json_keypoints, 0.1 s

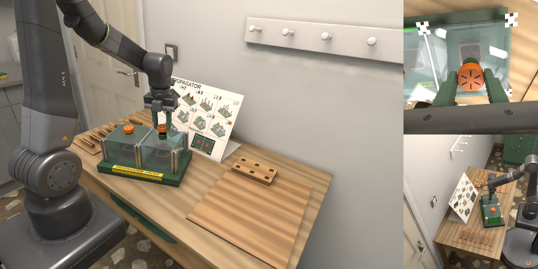R 452 -4 190, 0 0 -100, 40 -91 0, 39. Base. Camera -89 -568 600, 71 50 -50, 60 -80 4
{"arm": {"points": [451.4, -4.1, 309.7, 439.7, 22.8, 189.7, 463.5, -31.0, 189.8]}, "base": [0.0, 0.0, 0.000]}

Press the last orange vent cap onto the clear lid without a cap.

{"arm": {"points": [452.1, -4.0, 304.3, 448.1, 5.3, 184.3, 456.4, -13.4, 184.3]}, "base": [-0.2, 0.0, 0.000]}
